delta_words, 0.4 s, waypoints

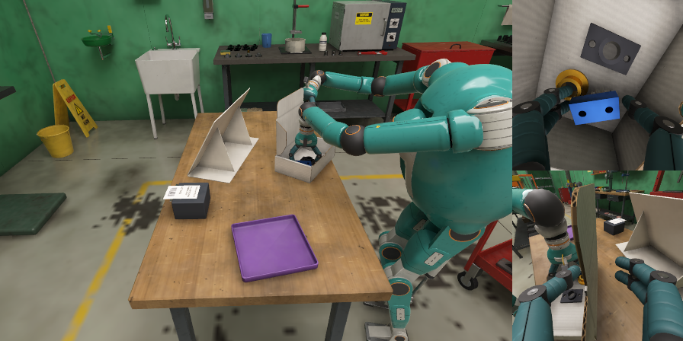R 175 483 1253, -50 36 -79, -85 0 53, 50, tips 0 -34 146, 12 33 146, -12 33 147. L 195 662 1086, 1 100 -1, 97 -1 -24, 71, tips 0 45 146, 12 -43 147, -12 -43 146. Base. Camera 1495, -1 54 84, 100 2 0

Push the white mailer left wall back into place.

R right 0t500500500i500500500m500500500 L left 4 up 75 near 16 tipaway 2 cw 1 tipright 1 close 2t500500500i500501500m500501500 B500500500
